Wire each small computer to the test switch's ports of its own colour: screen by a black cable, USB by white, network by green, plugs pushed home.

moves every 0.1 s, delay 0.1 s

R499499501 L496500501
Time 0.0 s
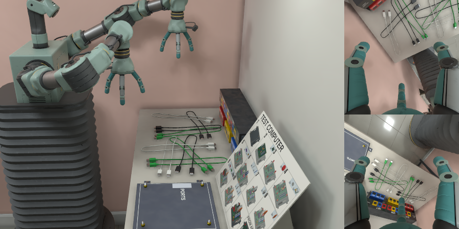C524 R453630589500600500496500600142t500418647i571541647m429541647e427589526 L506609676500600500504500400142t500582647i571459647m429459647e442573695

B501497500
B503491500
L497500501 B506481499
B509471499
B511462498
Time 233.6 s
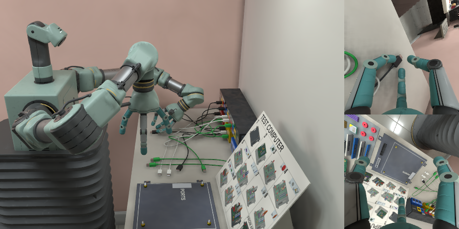C524 R479627494500600500498500600142t500418647i571541647m429541647e444593438 L481695648423563491437422493030t500523646i520489647m480489646e463632669

L497511499499499505500t500496500i497502500m503502500
L498508499t500494498i493504497m507504497
Lt500497500i497501500m502501500
L498502500t500494498i492503497m507503497
Lt500488494i484507492m515507492
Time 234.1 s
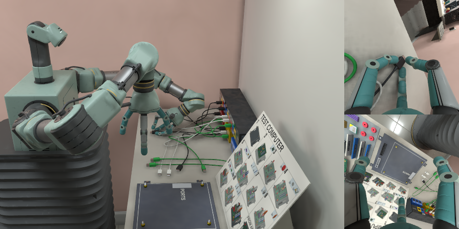C524 R480627494500600500498500600142t500418647i571541647m429541647e444593438 L481699648420559490442419493020t500518646i516493645m484493645e464635666

Lt500486493i481509489m519509490
L498500500t500485491i475511483m525511484
Lm525509484
Lt500493496i474508484m525508484
L499497500
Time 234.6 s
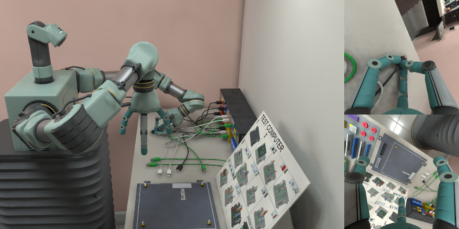C524 R480627494500600500498500600142t500418647i571541647m429541647e444593438 L481699648420559490442419493007t500505639i514498643m485498643e464636666

L499494500
L499491500m526508484
L498489499
L498488499
L498488499i474508483m526507484
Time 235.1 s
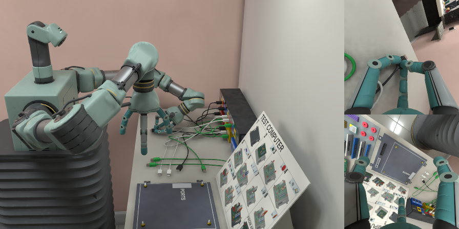C524 R480627494500600500498500600142t500418647i571541647m429541647e444593438 L481697648420559490442419493007t500505640i514498644m485498643e464634667

L498491500
hold
L499497500
hold
Li474507484
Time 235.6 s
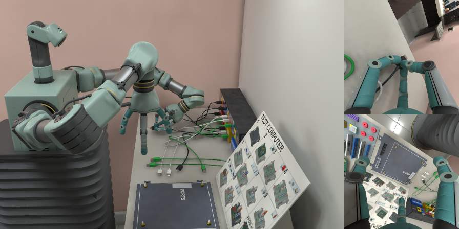C524 R480627494500600500498500600142t500418647i571541647m429541647e444593438 L481694648420559490442419493007t500505640i514498643m485498643e464632668

Li474507483
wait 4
L499498503500505497500
L500498507500511493500m527506483
L501497513499519487500
L501496518498525484500i473506483
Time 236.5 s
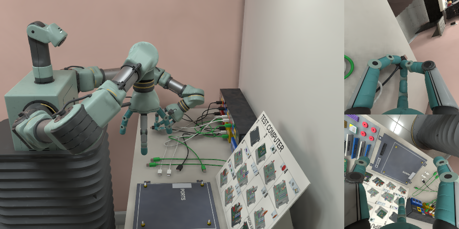C524 R480627494500600500498500600142t500418647i571541647m429541647e444593438 L481694649421561494439421496007t500505640i514498643m485498643e464631668

L502495521498529482500
L503494522497532482500
L505494523496533483500
L507493524494535486500
L510492523494536489500
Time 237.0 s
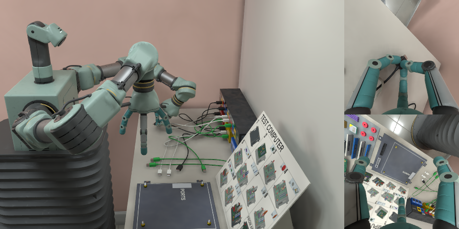C524 R480627494500600500498500600142t500418647i571541647m429541647e444593438 L484693660446581523426441533007t500505640i514498644m486498643e457625676

L511491521494537491500
L513490519495537493500
L514489517495537495500
L516488515497537497500
L518488513498538498500
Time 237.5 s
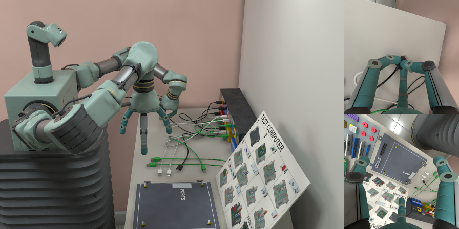C524 R480627494500600500498500600142t500418647i571541647m429541647e444593438 L490690669473588538450453573007t500505640i514498644m486498643e449619683

L521487511499538499500m527506483
L523486510500538500500
L524485507502538500500
L525485505504538500500t500494497
L525486503506537499500i472506483
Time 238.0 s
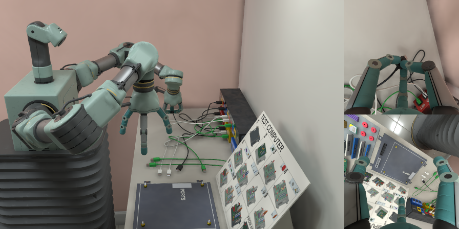C524 R480627494500600500498500600142t500418647i571541647m429541647e444593438 L500685673496589546493454589007t500505640i514498644m486498643e446614685

L527486502506537498500
L527487500507537497500
L529487499508537496500i472506482m528506483
L530488498508537495500
L533488497508537494500
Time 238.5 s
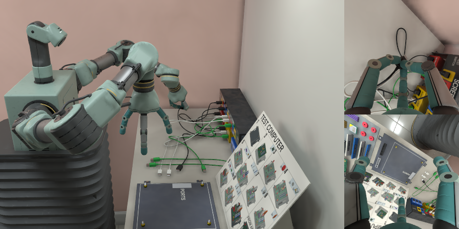C524 R480627494500600500498500600142t500418647i571541647m429541647e444593438 L514679674529583548543444571006t500505640i514497644m486497643e443612687

L535489497508537492500
L537490497507536491500m528506482e490508508
L539491497506536490500e490510508
L539492498505536489500t500495497e490512508
L537494498504534489500
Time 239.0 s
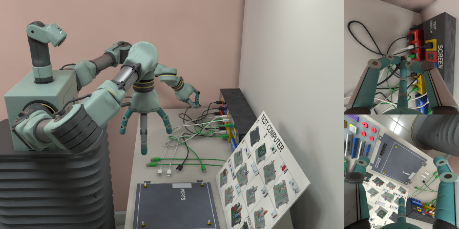C524 R480627494500600500498500600142t500418647i571541647m429541647e444593438 L532675672560573531565432533006t500505640i514497644m486497644e439614691

L534496499503532489500
L529497499502526490500
L525499500501520492500
L523500500500511493500
L523501500500505494500
